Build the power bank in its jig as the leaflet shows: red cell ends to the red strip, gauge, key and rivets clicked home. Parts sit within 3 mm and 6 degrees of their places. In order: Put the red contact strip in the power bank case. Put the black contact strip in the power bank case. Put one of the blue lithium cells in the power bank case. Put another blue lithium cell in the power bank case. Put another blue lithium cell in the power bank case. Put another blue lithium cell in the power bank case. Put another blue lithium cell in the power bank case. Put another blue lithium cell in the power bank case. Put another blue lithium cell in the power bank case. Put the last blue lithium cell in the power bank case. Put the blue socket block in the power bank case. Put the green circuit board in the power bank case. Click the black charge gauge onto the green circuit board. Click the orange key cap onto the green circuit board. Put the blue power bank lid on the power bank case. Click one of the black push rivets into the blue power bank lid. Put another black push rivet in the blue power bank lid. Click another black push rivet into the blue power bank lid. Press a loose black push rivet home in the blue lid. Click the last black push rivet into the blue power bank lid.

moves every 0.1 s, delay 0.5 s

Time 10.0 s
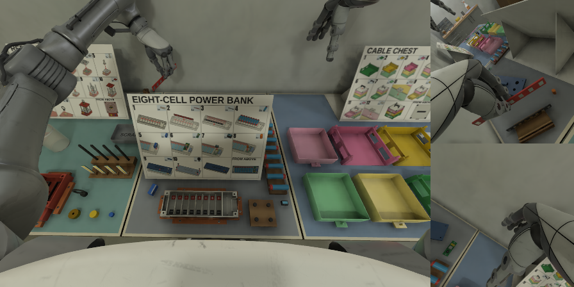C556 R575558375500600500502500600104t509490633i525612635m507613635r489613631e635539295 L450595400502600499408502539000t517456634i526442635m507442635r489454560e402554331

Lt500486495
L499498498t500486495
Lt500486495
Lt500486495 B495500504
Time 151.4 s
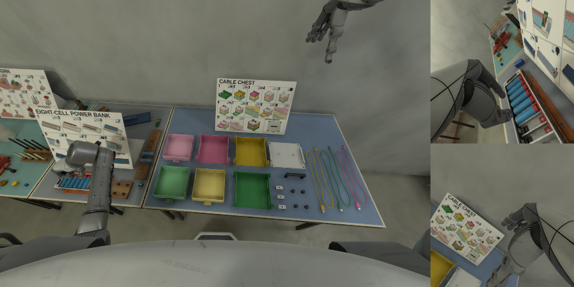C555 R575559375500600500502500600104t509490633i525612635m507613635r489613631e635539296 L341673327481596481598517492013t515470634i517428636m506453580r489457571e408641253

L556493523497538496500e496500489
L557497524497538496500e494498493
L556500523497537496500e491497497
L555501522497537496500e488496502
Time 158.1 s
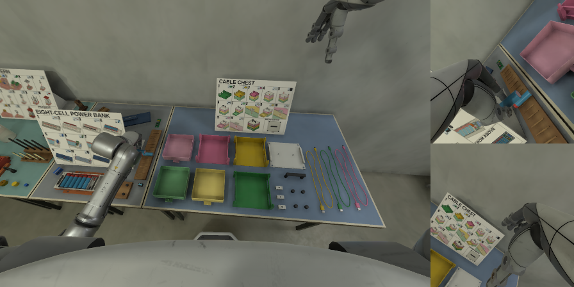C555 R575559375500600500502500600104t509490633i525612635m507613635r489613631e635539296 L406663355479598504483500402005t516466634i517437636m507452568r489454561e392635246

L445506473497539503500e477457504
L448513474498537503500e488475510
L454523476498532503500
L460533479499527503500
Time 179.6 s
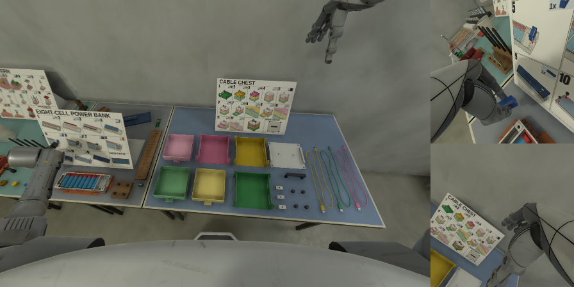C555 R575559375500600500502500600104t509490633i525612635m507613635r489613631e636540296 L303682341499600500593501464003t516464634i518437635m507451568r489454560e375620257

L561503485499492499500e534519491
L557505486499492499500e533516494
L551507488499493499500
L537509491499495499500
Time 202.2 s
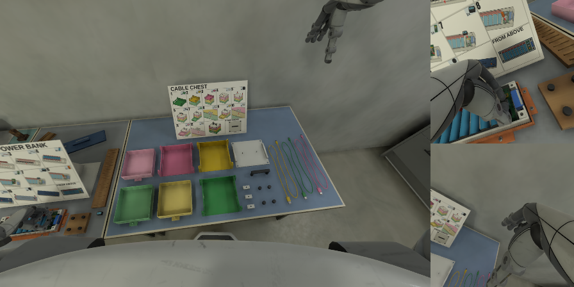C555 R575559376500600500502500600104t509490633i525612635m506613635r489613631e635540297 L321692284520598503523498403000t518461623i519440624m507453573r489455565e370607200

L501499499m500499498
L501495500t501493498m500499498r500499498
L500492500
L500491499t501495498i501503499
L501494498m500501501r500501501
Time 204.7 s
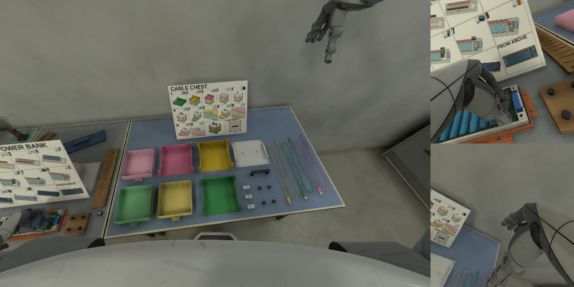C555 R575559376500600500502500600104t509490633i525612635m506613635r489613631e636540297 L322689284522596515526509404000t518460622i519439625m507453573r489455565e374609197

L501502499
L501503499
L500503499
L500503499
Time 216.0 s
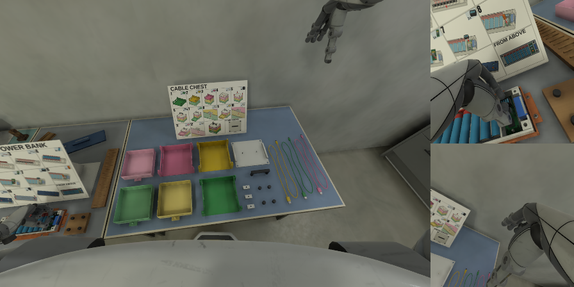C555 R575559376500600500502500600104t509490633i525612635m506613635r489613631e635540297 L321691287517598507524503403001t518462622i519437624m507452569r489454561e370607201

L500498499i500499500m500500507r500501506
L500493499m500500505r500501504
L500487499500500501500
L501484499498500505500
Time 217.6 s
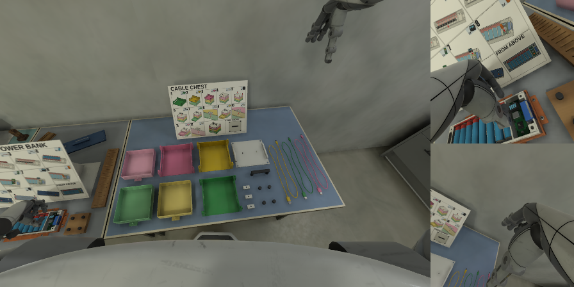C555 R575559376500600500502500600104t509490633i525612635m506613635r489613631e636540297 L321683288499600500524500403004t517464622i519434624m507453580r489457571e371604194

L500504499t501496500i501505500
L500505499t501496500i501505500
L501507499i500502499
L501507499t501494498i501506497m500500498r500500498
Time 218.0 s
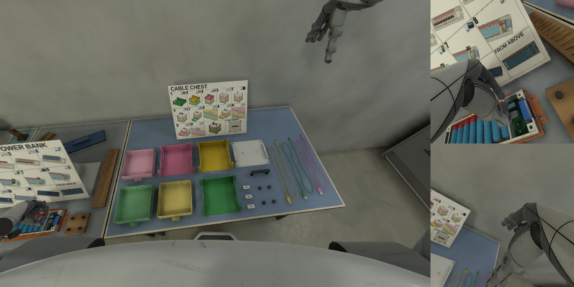C555 R575559376500600500502500600104t509490633i525612635m506613635r489613631e636540297 L321685288500600500524500403000t518461622i519438624m507453580r489457571e371604195

L500507499t500496499i500504498m500500496r500500497
L500507499r500500497
L501507499m500500497r500500497
L501508498t501497499i501502499m500500497r500499498
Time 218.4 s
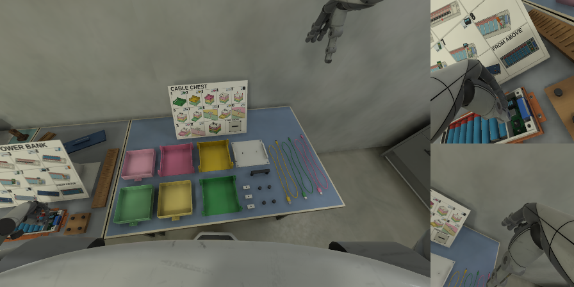C555 R575559376500600500502500600104t509490633i525612635m506613635r489613631e636540297 L321688287500600500524500403000t518456622i520443624m507453580r489457571e371605196

L501510498t501493497i501506497
L501510498t501488495i502510495m500500497r500499498
Lt501488496i502511495m500500497r500499497
Lt501488497m500500497
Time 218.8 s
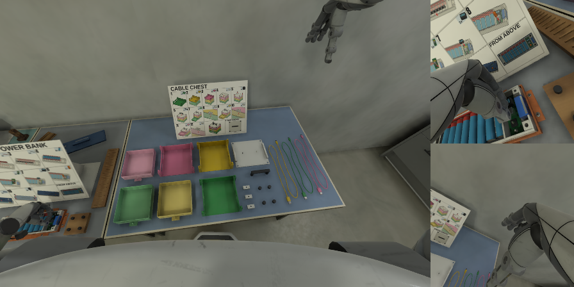C555 R575559376500600500502500600104t509490633i525612635m506613635r489613631e635540297 L320691288500600501524500403000t519456623i520444623m507453576r489457568e372607197

Lt501488497m500500497r500499497
L501509498t501489497m500499497
L501508498t501489497i499510496
L501503498t500495498i498505497m500500502r500501501
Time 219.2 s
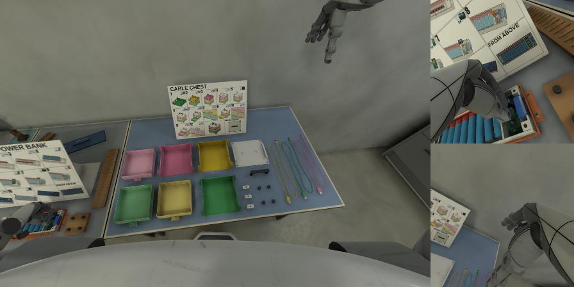C555 R575559376500600500502500600104t509490633i525612635m506613635r489613631e635540297 L320692288500600501524501403000t519455621i521444622m507453573r489455565e371608198

L500498498t499505501i498495501m500501507r500501506
L499492498t498511501i498487501m500501509r500500507
L499486499t498511501i498487502r500501506
L501484499m499500505r500501505
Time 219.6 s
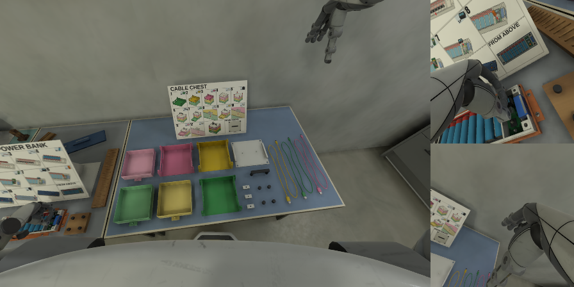C555 R575559376500600500502500600104t509490633i525612635m506613635r489613631e635540297 L320692288500600501524501403000t519455621i523445622m507452569r489454561e371607199

L502486499
L501491499
hold
hold
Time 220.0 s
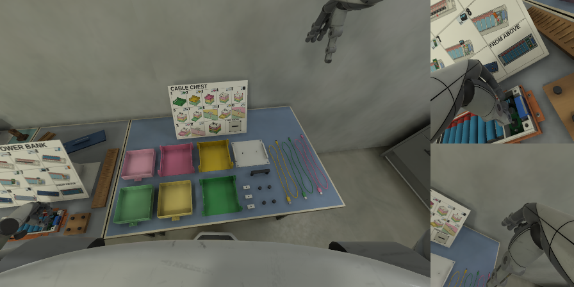C555 R575559376500600500502500600104t509490633i525612635m506613635r489613631e636540296 L321689287500600500524500403002t518463622i519436623m507453577r489455568e372606197

hold
L501491499
L501480500
L503469504500501500500
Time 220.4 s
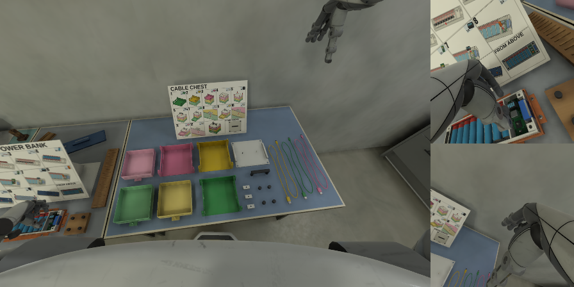C555 R575559376500600500502500600104t509490633i525612635m506613635r489613631e635540297 L321685287500600500524500403009t517467622i518431624m506453580r489456572e371604195

L506461508500502500500
L510458514500503500500
L514457522500504500500
L517458527500505499500
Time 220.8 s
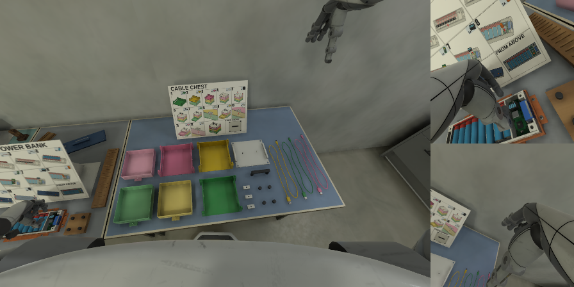C555 R575559376500600500502500600104t509490633i525612635m506613635r489613631e636540296 L321684287500600500524500403009t517467622i518431624m506453580r489456572e371603194

L518458530500506499500
L519458531500506500500
L520458530500506500500
L520458530500506500500
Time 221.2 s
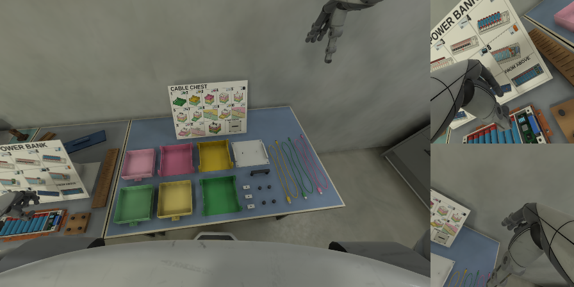C555 R575559376500600500502500600104t509490633i525612635m506613635r489613631e635540297 L323668291500600500521500402009t517468622i518431624m506453580r489456572e368597192

L519459530500506499500
L518462528500506499500
L515466524500505500500
L512473518501504500500
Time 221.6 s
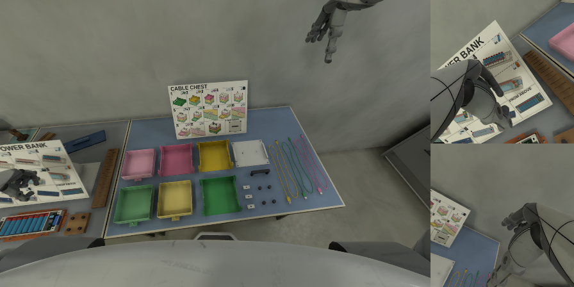C555 R575559376500600500502500600104t509490633i525612635m506613635r489613631e636540296 L332648306500600500512500401009t517468622i518431624m506453580r489456572e361590196

L509482511501503499500
L504491504
hold
L500499499500500500500
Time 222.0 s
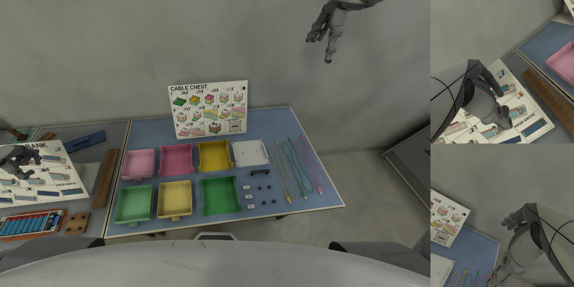C555 R575559375500600500502500600104t509490633i525612635m506613635r489613631e636540296 L340632318500600499503499400009t517468622i518431624m506453580r489456572e354583205

hold
hold
B499503500
B497510499
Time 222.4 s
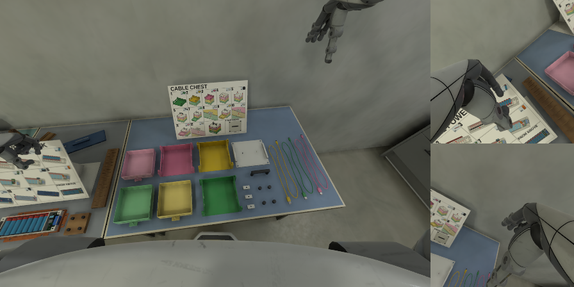C555 R575559375500600500502500600104t509490633i525612635m506613635r489613631e636539296 L342625323500600500500500400009t517468622i518431624m506453580r489456572e351579210

B495518498
B493526498
B491532498
B489539497
B487545496
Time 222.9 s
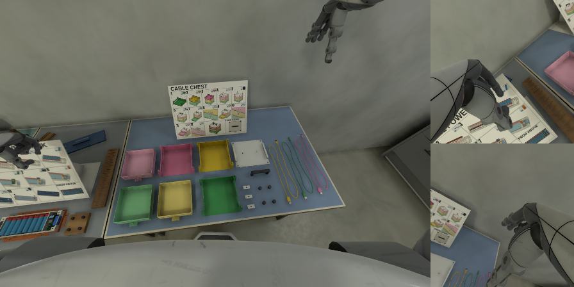C555 R575559375500600500502500600104t509490633i525612635m506613635r489613631e635540296 L342625323500600500500500400009t517468622i518431624m506453580r489456572e351579210

B486551495
B485555495
B483559495
B482562495
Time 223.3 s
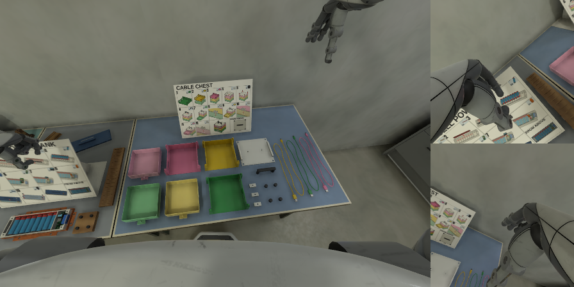C555 R575559375500600500502500600104t509490633i525612635m506613635r489613631e635539296 L342625323500600500500500400009t517468622i518431624m506453580r489456572e350579210

B482565495
B482567495
B481568494
B481567494
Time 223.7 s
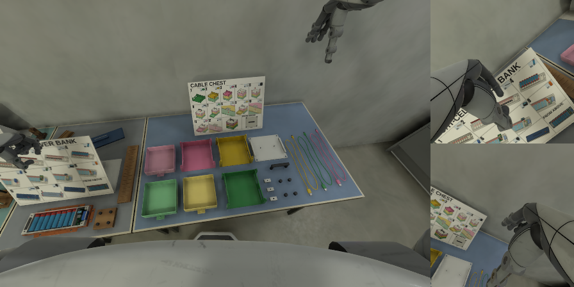C555 R575559375500600500502500600104t509490633i525612635m506613635r489613631e635539296 L342625323500600500500500400009t517468622i518431624m506453580r489456572e350579210

B481567494
B482565495
B482562495
B483559495
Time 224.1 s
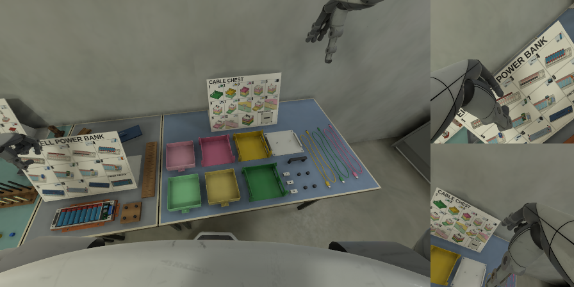C555 R575559375500600500502500600104t509490633i525612635m506613635r489613631e635540296 L342625323500600500500500400009t517468622i518431624m506453580r489456572e351579210

B485555495
B486550496
B487544496
B489538497
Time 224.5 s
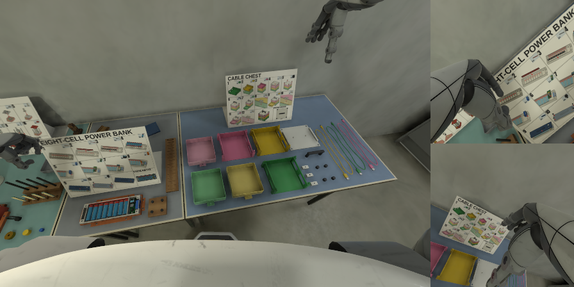C555 R575559375500600500502500600104t509490633i525612635m506613635r489613631e636540296 L342625323500600500500500400009t517468622i518431624m506453580r489456572e351579211

B491532498
B493525498
B496518498
B498510499
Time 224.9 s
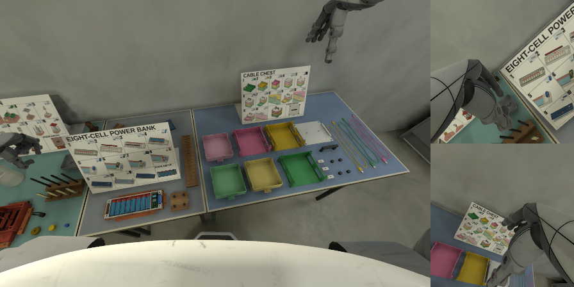C555 R575559376500600500502500600104t509490633i525612635m506613635r489613631e636540296 L343625323500600500500500400009t517468622i518431624m506453580r489456572e352579211

hold
hold
hold
hold
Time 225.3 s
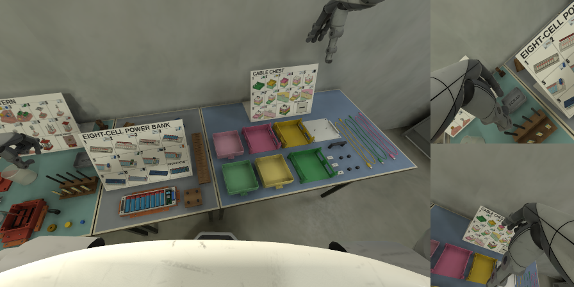C555 R576559376500600500502500600104t509490633i525612635m506613635r489613631e637540296 L343625323500600500500500400009t517468622i518431624m506453580r489456572e352579211

hold
hold
hold
hold
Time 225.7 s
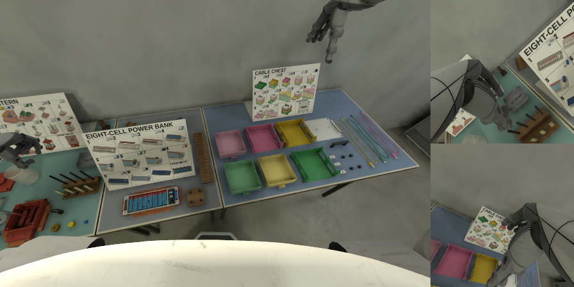C555 R576559375500600500502500600104t509490633i525612635m506613635r489613631e636540296 L343625323500600500500500400009t517468622i518431624m506453580r489456572e351579210

hold
hold
L500499502501501501500
L499500508503502503500
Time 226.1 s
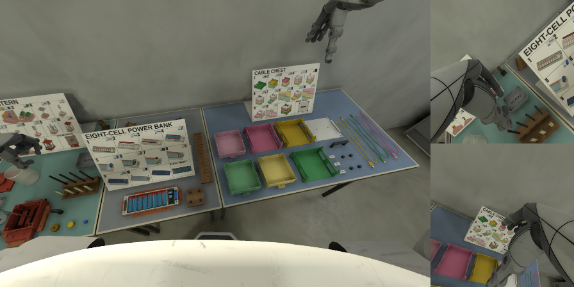C555 R575559375500600500502500600104t509490633i525612635m506613635r489613631e636540296 L342625323500600500500500400009t517468622i518431624m506453580r489456572e351579210

L499500516505503504500
L499499525507505506500e497504516
L500497533509508509500e496504520
L501496539512510512500e497507524
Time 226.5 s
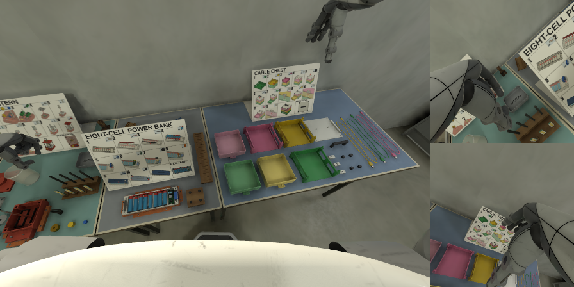C555 R575559375500600500502500600104t509490633i525612635m506613635r489613631e635540296 L342625323500600500500500400009t517468622i518431624m506453580r489456572e351579210

L502493545514511515500e498508527
L505489552516513518500e498508532
L510485557517516520500e498507536
L516481560519519523500e499506539
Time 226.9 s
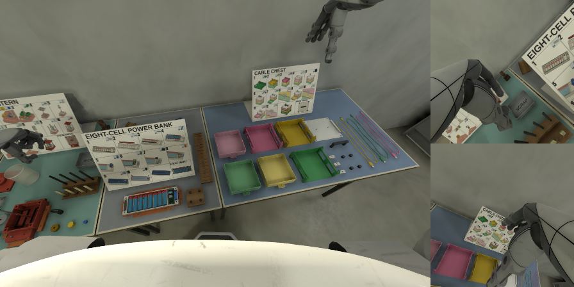C555 R575559375500600500502500600104t509490633i525612635m506613635r489613631e636540296 L342626330495600506495506400009t517468622i518431624m506453580r489456572e350580215

L522475561521522526500e500504540
L530470561522524529500e500500543
L539467559522526531500e501497545
L547465554522529534500e502493546
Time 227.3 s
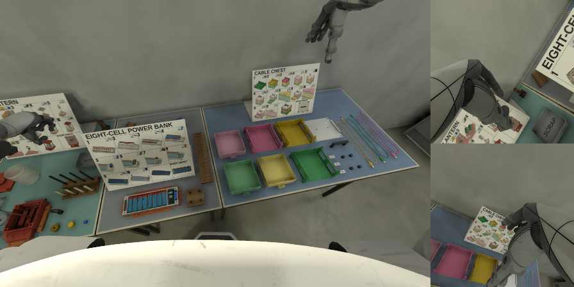C555 R575559375500600500502500600104t509490633i525612635m506613635r489613631e636540296 L341623351477593527475521405009t517468622i518431624m506453580r489456572e349583226

L554465547522531537500e503489545
L559468539522532540500e504485545
L562473530521534542500e505481544
L563481520519536543500e505475542
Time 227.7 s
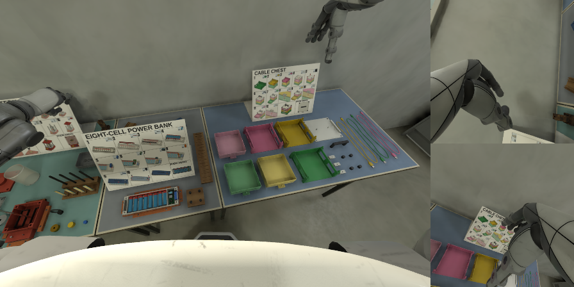C555 R575559375500600500502500600104t509490633i525612635m506613635r489613631e636539296 L350612379460568561438529427009t517468622i518431624m506453580r489456572e349583243

L560491511517536543500e505470538
L553499502516537543500e506469535
L543508493513537542500
L531516487509536541500
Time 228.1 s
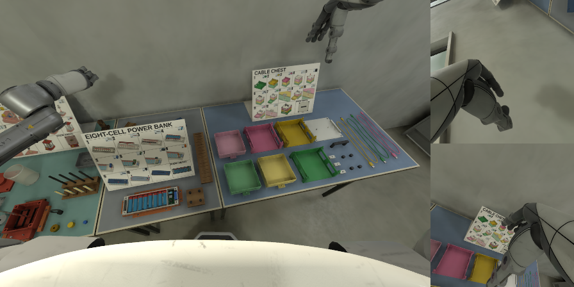C556 R575559375500600500502500600104t509490633i525612635m506613635r489613631e636539296 L372596402469522592405502468009t517468622i518431624m506453580r489456572e350579262

L516521483507534541500e508468527
L501524482505532540500e508467522
L487524481504530539500e508467519
L475522482502528538500e508472517
